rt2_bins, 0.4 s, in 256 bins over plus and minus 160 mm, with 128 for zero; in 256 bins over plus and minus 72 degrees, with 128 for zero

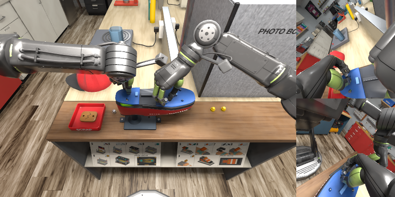R 416 -63 1006, -2 4 -100, -45 89 4, 14, tips 15 33 125, 24 63 126, 6 62 126, -10 40 66, -21 39 60. L 468 74 1005, 3 1 -100, -96 -29 -3, 13, tips 16 -31 124, 24 -60 125, 6 -59 126, -10 -40 66, -21 -39 59. Base. Head 0 50. Camera 100 -1 1387, 64 0 -77, 0 -100 0

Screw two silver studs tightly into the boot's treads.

0 128 127 128 127 127 75 255 130 140 124 128 123 126 127 123 125 128 128 124 129 129 124 128 129 128 127 128 73 255 129 121 125 127 132 126 128 131 127 128 129 124 129 127 125 128 128 128 128 128
